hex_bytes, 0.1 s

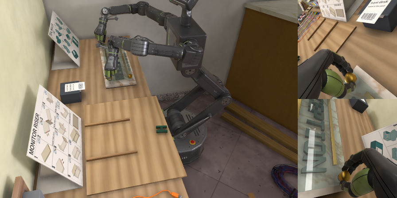R -341 917 1748, 1 100 1, -34 1 -94, 18, tips 14 30 124, 24 63 125, 6 62 125, -10 43 56, -22 42 51. L -234 917 1287, -1 100 0, 17 0 99, 19, tips 15 -28 124, 23 -61 125, 6 -62 125, -10 -43 56, -22 -42 51. Base. Camera 984, 1 65 76, 100 -1 0

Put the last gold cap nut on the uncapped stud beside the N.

80080080080B8069EBF778008008008008008008008008008008008008008008008018007FC7FF8039FEF6F800800800800800800800800800800800800800800800800800800
